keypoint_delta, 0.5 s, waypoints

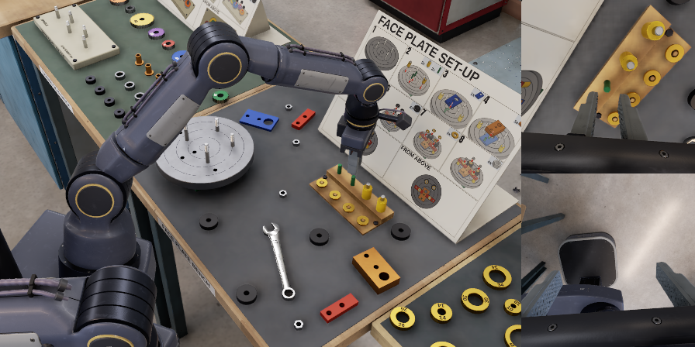R -141 736 331, 0 100 0, -36 0 -93, 110. L 197 960 995, 0 100 0, -40 0 -92, 24. Base. Camera 1046, -1 70 71, 100 1 0

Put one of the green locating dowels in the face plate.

R500500500 L499503500500501500500501500 B500500500
